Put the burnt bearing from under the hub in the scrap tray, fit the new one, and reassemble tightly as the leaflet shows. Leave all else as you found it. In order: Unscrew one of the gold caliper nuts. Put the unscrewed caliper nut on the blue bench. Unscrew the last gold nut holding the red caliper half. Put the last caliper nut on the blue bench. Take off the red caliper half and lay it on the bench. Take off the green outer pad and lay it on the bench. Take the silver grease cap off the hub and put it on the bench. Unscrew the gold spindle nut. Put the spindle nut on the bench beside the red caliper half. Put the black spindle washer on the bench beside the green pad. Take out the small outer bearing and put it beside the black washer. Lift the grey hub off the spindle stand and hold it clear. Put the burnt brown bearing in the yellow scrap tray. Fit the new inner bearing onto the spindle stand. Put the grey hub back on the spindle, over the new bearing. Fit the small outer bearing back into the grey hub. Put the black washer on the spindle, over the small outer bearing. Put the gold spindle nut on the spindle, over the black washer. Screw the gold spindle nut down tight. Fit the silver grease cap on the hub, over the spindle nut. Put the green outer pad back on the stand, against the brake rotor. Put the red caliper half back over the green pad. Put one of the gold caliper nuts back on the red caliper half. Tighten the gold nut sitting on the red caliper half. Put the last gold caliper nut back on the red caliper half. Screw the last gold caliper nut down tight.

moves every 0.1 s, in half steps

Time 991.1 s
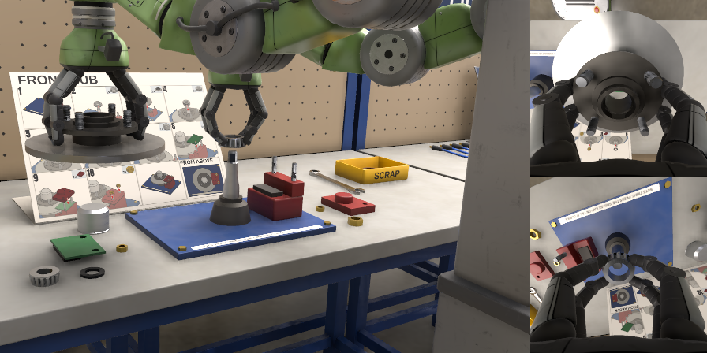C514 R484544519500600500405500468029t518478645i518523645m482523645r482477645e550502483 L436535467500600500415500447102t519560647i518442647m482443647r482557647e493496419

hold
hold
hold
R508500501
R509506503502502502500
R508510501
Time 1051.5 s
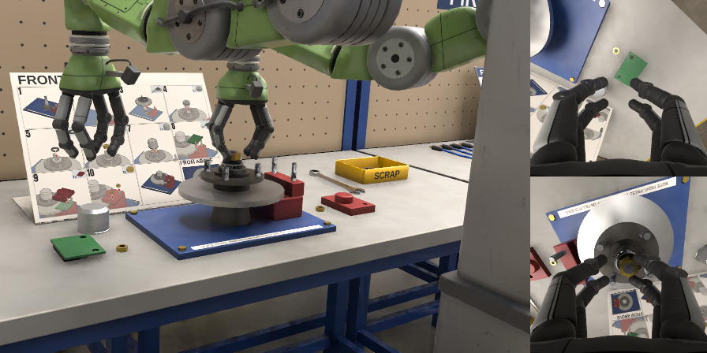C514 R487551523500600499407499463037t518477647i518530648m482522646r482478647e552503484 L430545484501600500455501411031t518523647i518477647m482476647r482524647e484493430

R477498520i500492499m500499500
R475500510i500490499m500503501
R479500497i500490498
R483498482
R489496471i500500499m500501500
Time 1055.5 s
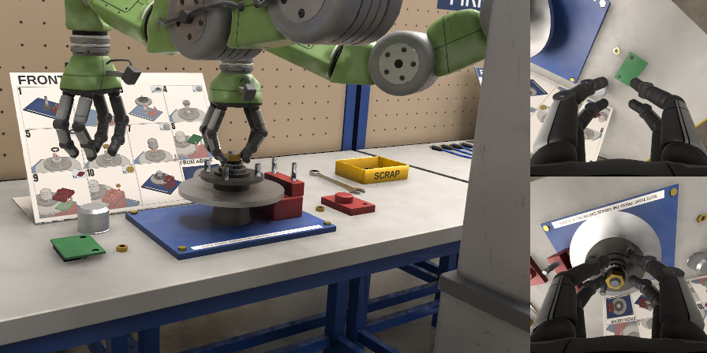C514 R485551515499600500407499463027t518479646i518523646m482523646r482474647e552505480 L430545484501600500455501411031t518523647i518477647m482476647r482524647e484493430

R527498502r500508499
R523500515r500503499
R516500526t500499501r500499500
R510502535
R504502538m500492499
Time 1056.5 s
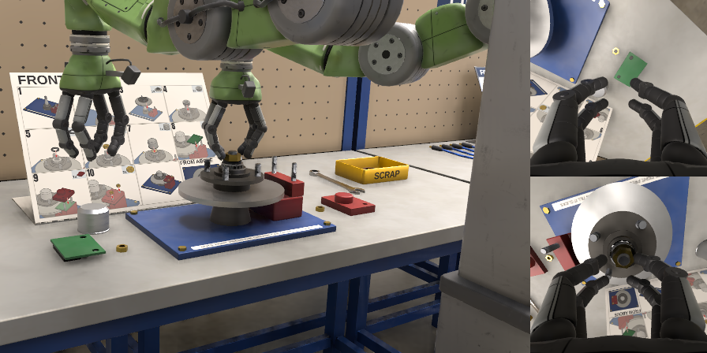C514 R483552526500600500407500463034t518477647i518527647m482520646r482477646e549502486 L430545484501600500455501411031t518523647i518477647m482476647r482524647e484493430

R479500495i500491498m500503501
R483498482i500493498
R489498471i500499500
R496498464t501502499i500502501
R504498459t501506498i500503501
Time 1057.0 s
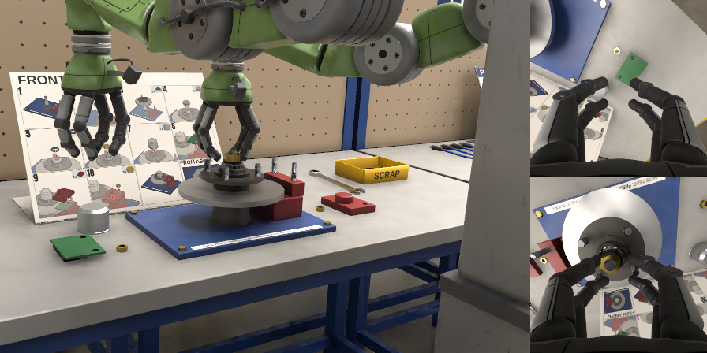C514 R481552521500600500407500463035t518470648i518521646m482523647r482477646e547502484 L430545484500600500455500411031t518523647i518477647m482476647r482524647e484493430

R508498462t501509498
R515498467t500510498
R524500472t500502500i500501500
R529500477t500499500r500507499
R530500485r500510498 L503496495500500502500
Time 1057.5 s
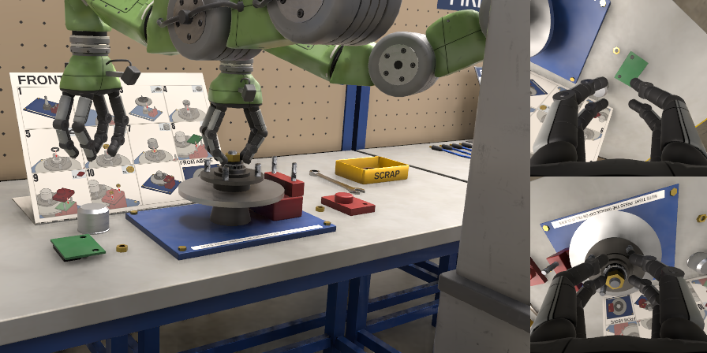C514 R485552515499600500407499463028t519478646i518523647m482523647r482474647e552505480 L430545484501600500455500411031t518523647i518477647m482476647r482524647e484493430

R529498502r500508498
R525500514t500499500r500502499
R516500526m500499499r500499500 L502500502
R510502535m500495498r500498501
R502502540m500490498
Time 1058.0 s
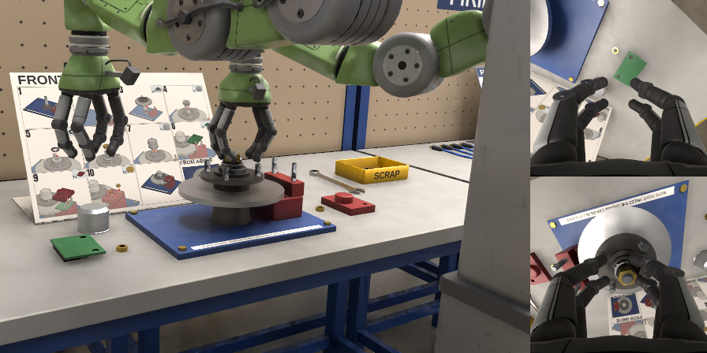C514 R488552519499600500407499463030t519477646i518523647m482532648r482478646e554506481 L429545484500600500455500410031t518523647i518477647m482476647r482524647e484493430

R496500537m500488497
R491498530m500487497
R484498525m500494499
R480498515i500493499m500501501
R481496505i500491498m500503501
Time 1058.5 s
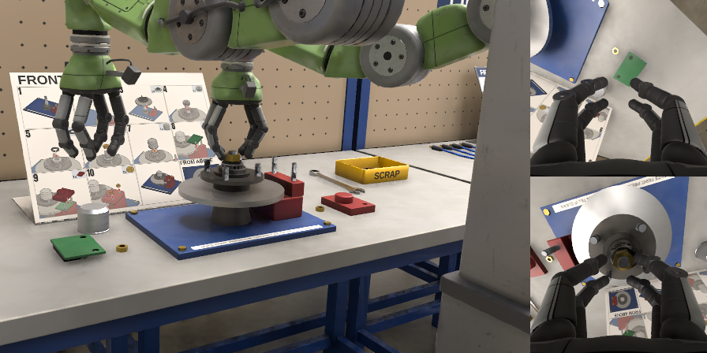C514 R484551525500600500407500463034t519477646i518527647m482520646r482477647e549503486 L430545484500600500455500411031t518523647i518477647m482476647r482524647e484493430

R489498498i500490498m500503501
hold
Ri500498500
hold
R504498497i500499500
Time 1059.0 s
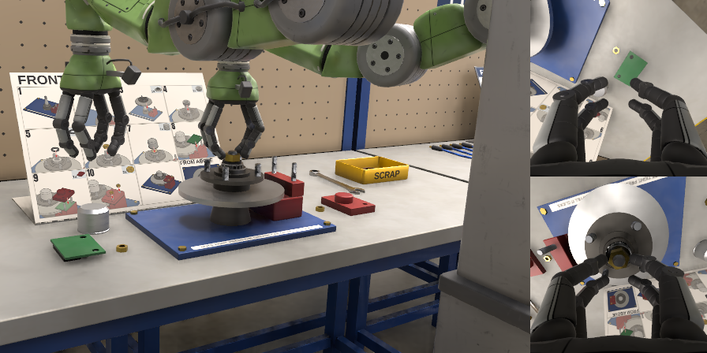C514 R483551524500600500407500464029t519477646i518522647m482522647r482477647e549503485 L430545484500600500455500411031t518523647i518477647m482476647r482524647e485493430

Ri500499500
hold
hold
hold
Ri500500499
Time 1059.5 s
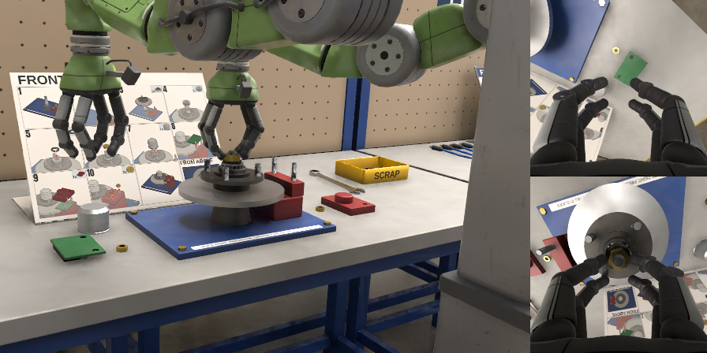C514 R483552524500600500407500464029t519477646i518522647m482522647r482477647e549503485 L430545484500600500455500411031t518523647i518477647m482476647r482524647e484493430

R502498498500492500500t500497500i500504500m500504500r500496500
R502498498500478500500i500505500
R499498496500466500500t500497500r500497500
R499498494500462500500i500502500
R497498494500460500500
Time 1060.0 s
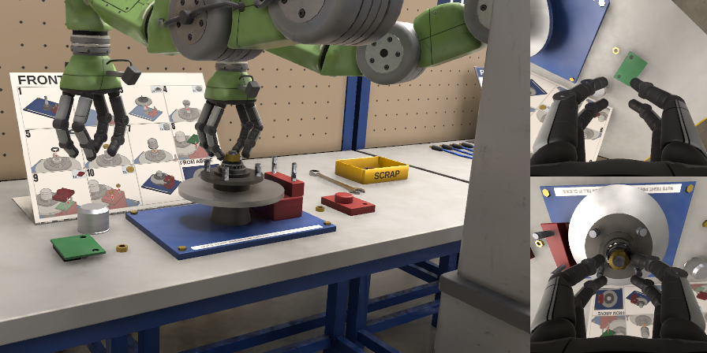C514 R482551524500600500419500442037t519474646i518527647m482526647r482474647e548502485 L430545484500600500455500411031t518523647i518477647m482476647r482524647e484493430

R499500494500460500500
R499498494500460502500
R499498494500460502500
R499498494500460500500
R499500494500460500500
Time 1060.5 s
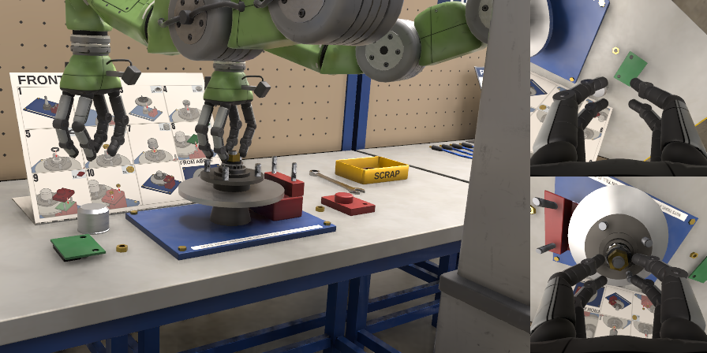C514 R481551522500600499446499416037t519473646i518527647m482526647r482474647e548501485 L430545484500600500455500411031t518523647i518477647m482476647r482524647e484493430

R497498496500462500500
R499498496500464500500
R499498496500472500500
hold
hold
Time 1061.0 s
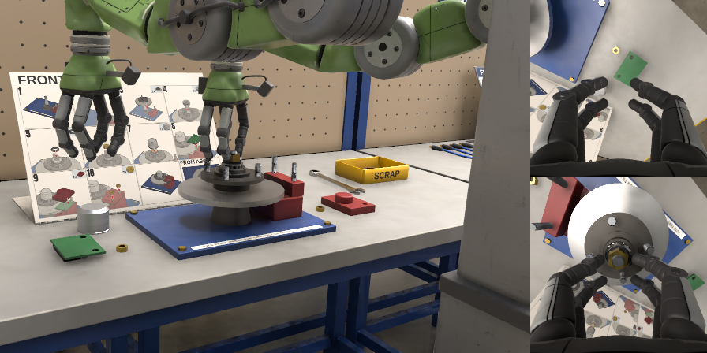C514 R480552522500600499467499406037t519473646i518527647m482526647r482474647e547500485 L430545484500600500455500411031t518523647i518477647m482476647r482524647e484493430

hold
Rt500504500i500495500m500495500r500505500
hold
Rt500504500i500495500m500495500r500505500
Rt500504500i500495500m500495500r500505500
Rt500504500i500495500m500495500r500505500
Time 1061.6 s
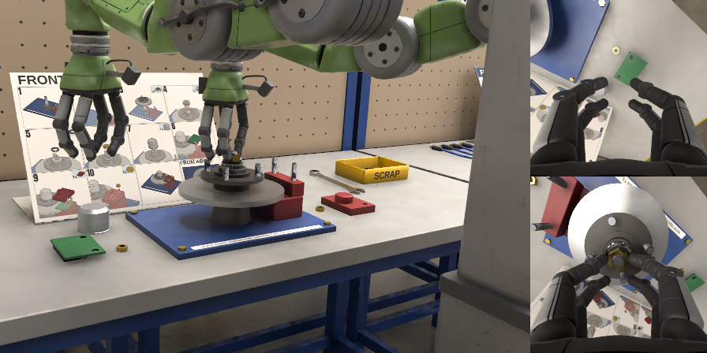C514 R480552522500600499466499406026t519479646i518521647m482520647r482480647e547500485 L430545484500600500455500411031t518523647i518477647m482476647r482524647e484493430

Rt500504500i500495500m500495500r500505500
Rt500499500i500500499m500495500r500505500
Rm500495500r500505500
Rm500495500r500505500
Rm500495500r500505500
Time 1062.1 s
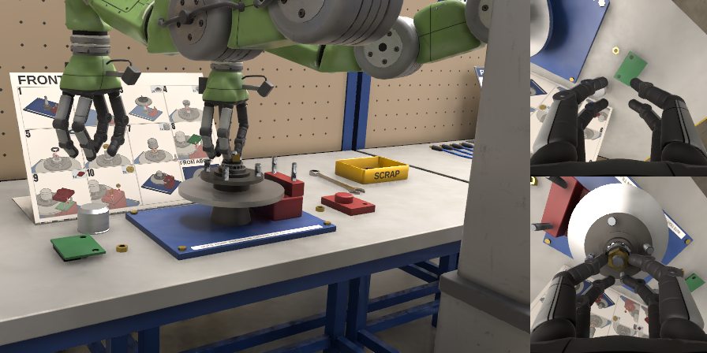C514 R480552522500600499466499406027t519478647i518521646m482513647r482487647e547500485 L430545484500600500455500411031t518523647i518477647m482476647r482524647e484493430

Ri500501501m500495500r500505500
Rm500495500r500505500
Rm500495500r500506500
Ri500499500r500503500
Rt500515495i500478492m500480490r500520490
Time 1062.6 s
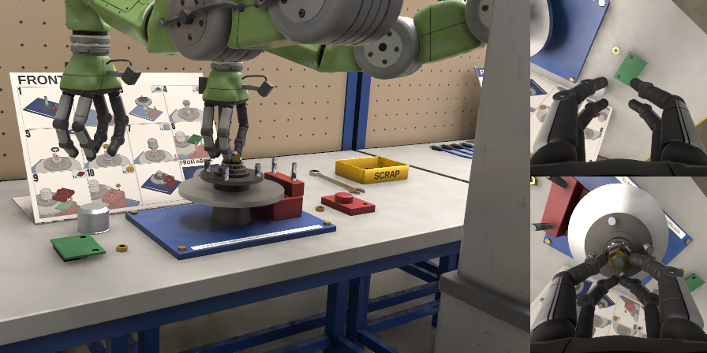C514 R480552522500600499466499406027t519479646i518521647m482507647r482493647e547500485 L430545484500600500455500411031t518523647i518477647m482476647r482524647e484493430

Rt500502500i500497499m500497499r500503499
Rt500503499i500494498m500493497r500507497
Rt500517492i500474488m500474484r500526484
Rt500531483i500457473m500458467r500542467
Rt500536479i500451465m500454458r500546458
Rt500534480i500452466m500454459
hold
Rm500455460r500545460
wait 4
R504494499
hold
hold
R504494499500510500500
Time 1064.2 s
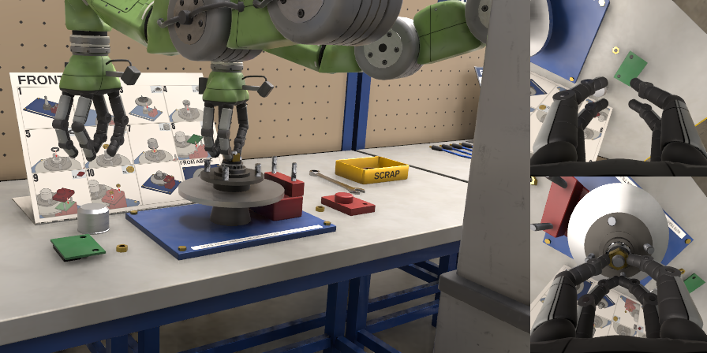C514 R480552522500600499466499406020t519482645i518518646m482504645r482496646e547500484 L429545484500600500455500411031t518523647i518477647m482476647r482524647e484493430

R504496501500522500500
R505496503500526500500
R505494503500528500500
R505494503500528500500
R505496503500528500500
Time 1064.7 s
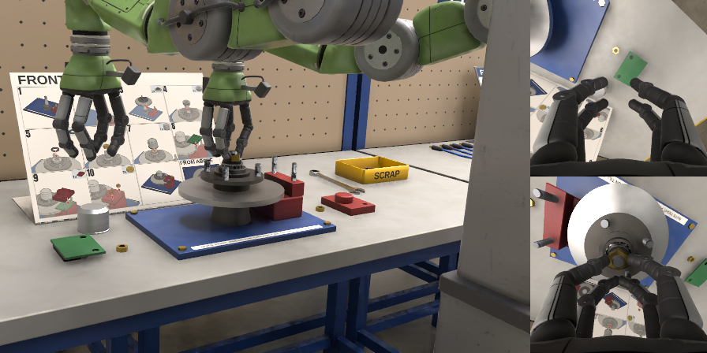C514 R481552522500600499446499416020t518482645i518518646m482504645r482496646e547501485 L430545484500600500455500411031t518523647i518477647m482476647r482524647e485493430

R505494503500528500500
R507494503500526500500
R504496501500520500500
R504496501500514500500
R504494499500512500500
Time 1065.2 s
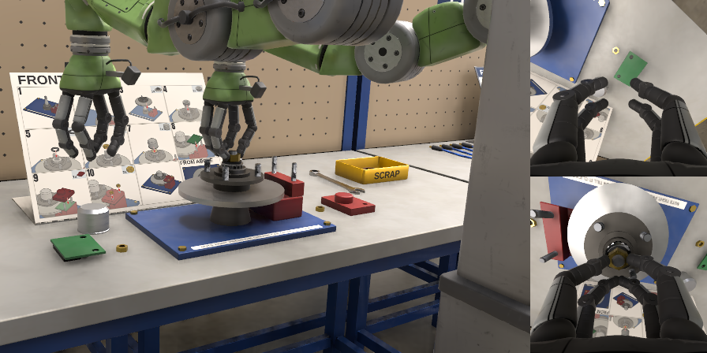C514 R481552523499600499431499428020t518482645i518518646m482504645r482496646e548501485 L430545484500600500455500411031t518523647i518477647m482476647r482524647e484493430

R504496499500512500500
R504496499500510500500
R504496499500510500500
R504496499500510500500
R504496501500512500500
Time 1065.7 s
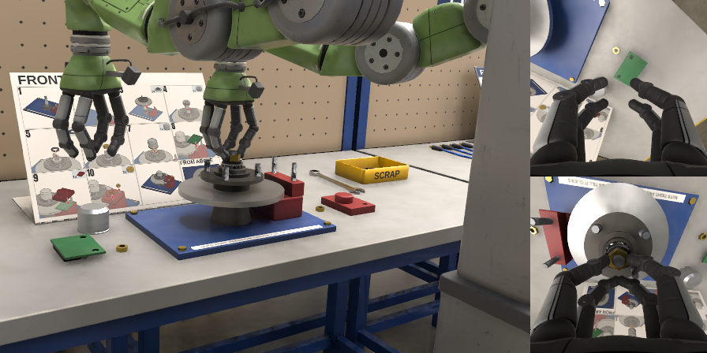C514 R481552523499600500425499434020t518482645i518518646m482504645r482496646e548502485 L430545484500600500455500411031t518523647i518477647m482476647r482524647e484493430

R504496501500512500500
R504496499500510500500
R504496499500510500500
R504496501500512500500
R504496501500512500500
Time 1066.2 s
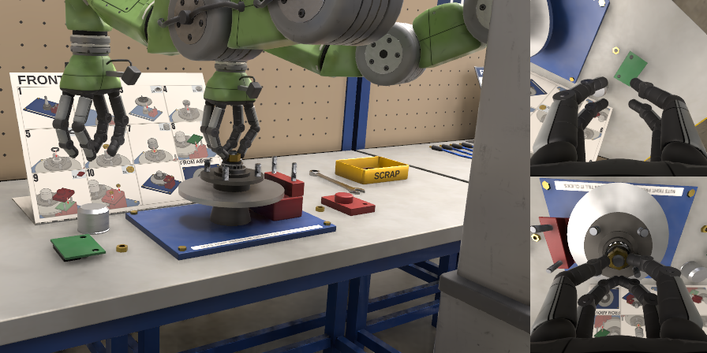C514 R482552524499600500420499440020t518482645i518518646m482504645r482496646e548502485 L430545484500600500455500411031t518523647i518477647m482476647r482524647e484493430

R504496499500510500500
R506496499500510500500
R506496499500512500500
R504496499500512500500
R504496501500512500500
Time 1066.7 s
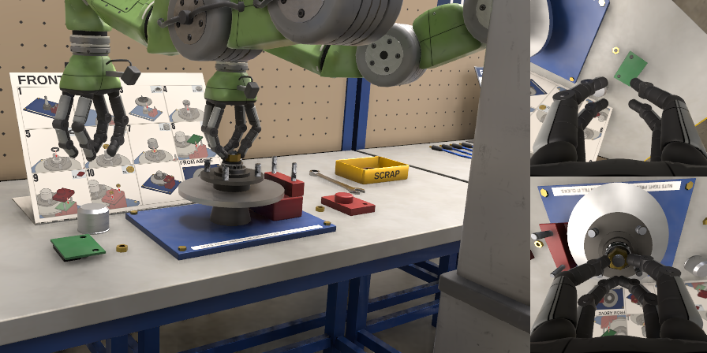C514 R482552524499600500415499447020t517482645i518518646m482504645r482496646e548502485 L430545484500600500455500411031t518523647i518477647m482476647r482524647e484493430

R506496501500520500500
R506496501500524500500
R506496501500518500500i499452467
R504498499500496500500i499452467
Ri498452467
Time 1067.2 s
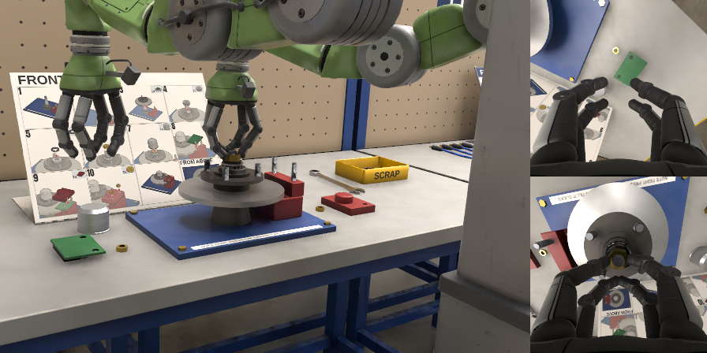C514 R482552524499600500411499454020t517482645i518518646m482504645r482496646e548503485 L430545484500600500455500411031t518523647i518477647m482476647r482524647e484493430

R504498499500500500500i498452466
R504498499i498452466
Ri498452466
Rt502527486i498461477m500463472r500537472 Lt500502500i500498500m500498500r500502500
Rt501510497i499485495m500485493r500515493 L501506508500506500500t500508500i500492500m500492500r500507500
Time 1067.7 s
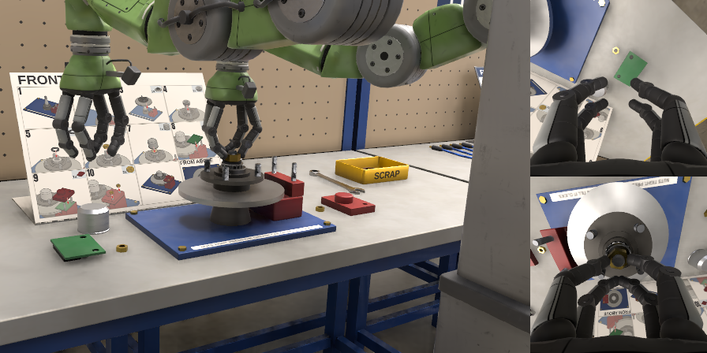C514 R482552524499600500412499453021t517482645i518519646m482505646r482495646e548503485 L430545484500600500455500411033t518524647i518476647m482476647r482525647e484493430

Rt500499500i500500501m500500501r500500501 L497518519500514500500t500513500i500487500m500487500r500513500
R504498499500502498500t500499500i500501500m500501500r500499500 L492538538500528500500t500515500i500484500m500485500r500515500
Rt500498499i500501499m500501499r500499499 L486554553500538502500
Rt500498500i500501500m500501499r500499499 L483564561500542502500
Rt500494500i500504499m500506499r500494499 L483564561502544502500
